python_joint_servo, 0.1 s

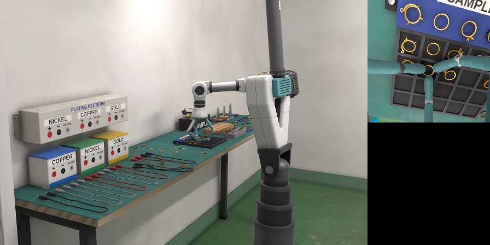R joints 87 62 -86 94 -95 86 -45, 546 -309 -7, 0 0 -100, -20 -98 0, 15, tips 0 -13 167, 13 7 168, -12 7 168. Torso joints 262. Base. Camera -594 1526 542, 55 -81 -19, -83 -56 0
arm.servo_j([1.511, 1.074, -1.493, 1.645, -1.664, 1.500, -0.794])
arm.gripper.move(0.015)
arm.move_thumb(0.000, -0.013, 0.167)
arm.move_index(0.013, 0.007, 0.168)
arm.move_middle(-0.012, 0.007, 0.168)
torso.move(0.262)
base.move(0.000, 0.000, 0.000)

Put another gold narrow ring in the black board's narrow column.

arm.servo_j([1.508, 1.073, -1.495, 1.645, -1.669, 1.496, -0.791])
arm.gripper.move(0.018)
arm.move_thumb(0.000, -0.015, 0.167)
arm.move_index(0.015, 0.008, 0.168)
arm.move_middle(-0.013, 0.008, 0.168)
